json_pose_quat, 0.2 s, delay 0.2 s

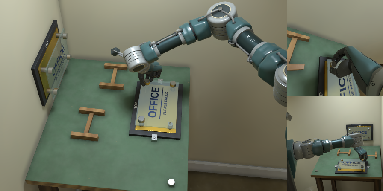R 361 -599 907, 0 0 -100, -71 -70 0, 21, tips 16 27 124, 24 64 125, 6 64 125, -10 43 56, -22 42 51. Base. Camera 597 399 1919, -15 -67 -73, -98 21 1
{"arm": {"position": [0.361, -0.599, 0.907], "rotation": [0.001, -0.922, 0.386, -0.002], "gripper": 0.021, "thumb": [0.016, 0.027, 0.124], "index": [0.024, 0.064, 0.125], "middle": [0.006, 0.064, 0.125], "ring": [-0.010, 0.043, 0.056], "little": [-0.022, 0.042, 0.051]}, "base": [0.000, 0.000, 0.000]}

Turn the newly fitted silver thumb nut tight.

{"arm": {"position": [0.361, -0.600, 0.908], "rotation": [0.002, -0.999, -0.050, -0.001], "gripper": 0.025, "thumb": [0.015, 0.026, 0.124], "index": [0.024, 0.066, 0.125], "middle": [0.006, 0.066, 0.125], "little": [-0.021, 0.042, 0.051]}}
